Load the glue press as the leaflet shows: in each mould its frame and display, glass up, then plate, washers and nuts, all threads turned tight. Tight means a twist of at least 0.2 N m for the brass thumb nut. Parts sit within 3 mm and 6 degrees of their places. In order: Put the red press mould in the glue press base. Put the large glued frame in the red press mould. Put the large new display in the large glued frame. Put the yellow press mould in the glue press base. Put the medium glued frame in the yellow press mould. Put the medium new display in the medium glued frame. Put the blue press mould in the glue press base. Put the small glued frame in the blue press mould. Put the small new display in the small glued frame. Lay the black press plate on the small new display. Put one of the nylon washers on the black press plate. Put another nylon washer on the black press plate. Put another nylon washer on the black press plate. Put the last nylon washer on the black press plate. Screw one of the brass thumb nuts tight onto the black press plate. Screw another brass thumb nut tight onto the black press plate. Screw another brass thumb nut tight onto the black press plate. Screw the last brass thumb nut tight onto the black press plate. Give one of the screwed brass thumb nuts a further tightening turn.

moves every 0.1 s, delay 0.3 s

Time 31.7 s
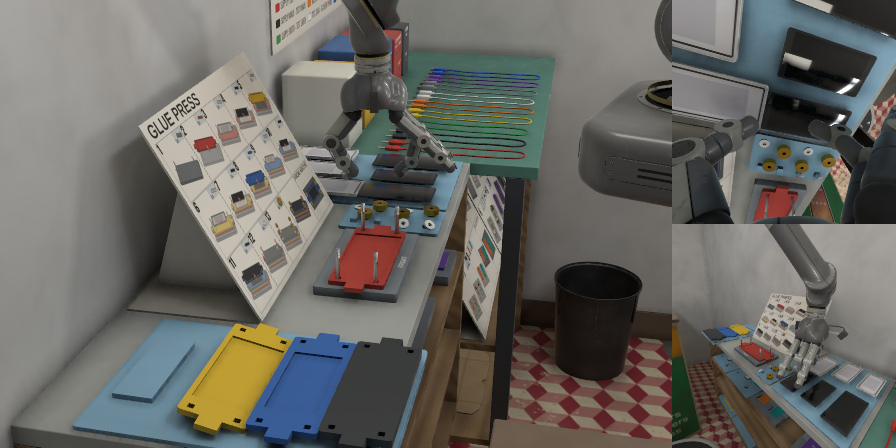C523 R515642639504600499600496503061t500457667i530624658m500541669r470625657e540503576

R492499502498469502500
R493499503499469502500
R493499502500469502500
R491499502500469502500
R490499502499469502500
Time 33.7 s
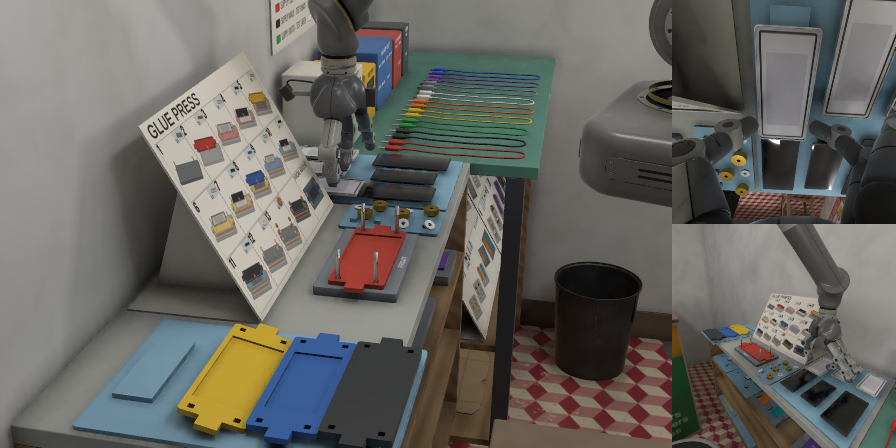C523 R498645643499600498523502597061t500457667i530624658m500541669r470625657e547507591

hold
hold
Rt500505495m500494493
Rt500505492
Rm500495493
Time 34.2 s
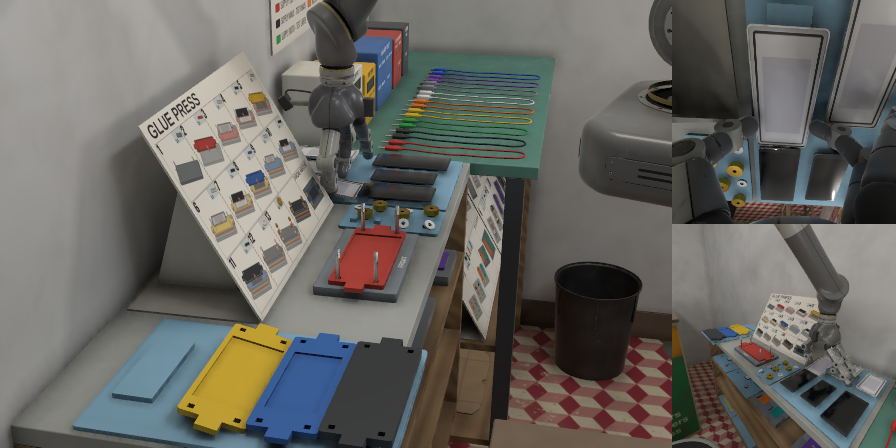C523 R498648643499600498523502597061t500457667i530624658m500541669r470625657e546510592

Rt500502499m500499501
Rt500501505i500499501m500495501r500496503
Rt500502505i500495505m500492500r500493506
R500497500t500503503i500492507m500491497r500493506
R500491500t500505499i500492507m500492496r500492506
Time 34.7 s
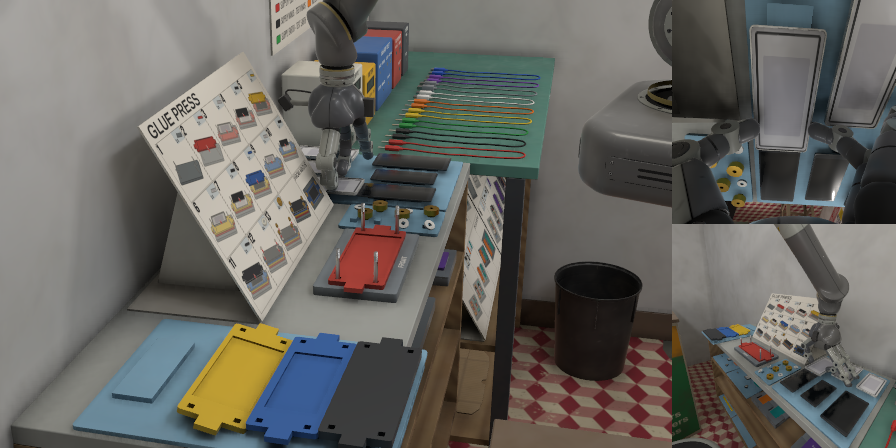C523 R498648643499600498523502597056t500460661i530624658m500539664r470625657e546510592

R500485500i500492506r500492506
R500482500i500495504m500495498r500492506
R500486499r500492505
R500494500i500501499r500492505
R500499500r500493504
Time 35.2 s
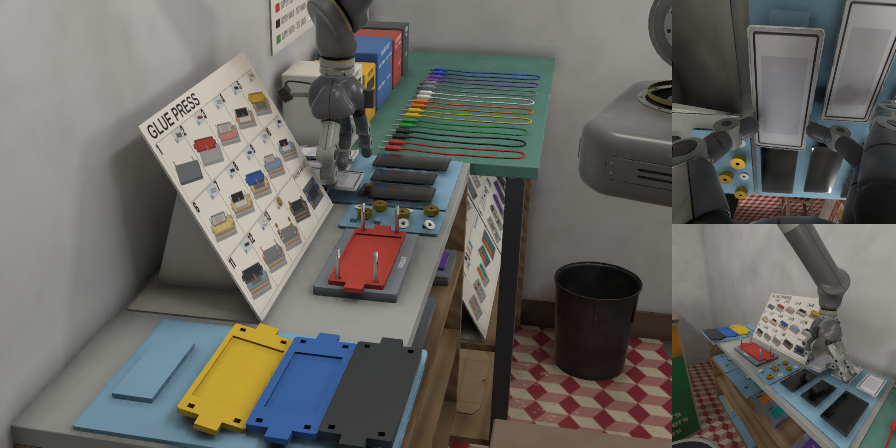C523 R498643643499600498523502597055t500458666i530611668m500537663r470613666e547507591

Rr500493504
hold
R500493500
R500481500
R503466499
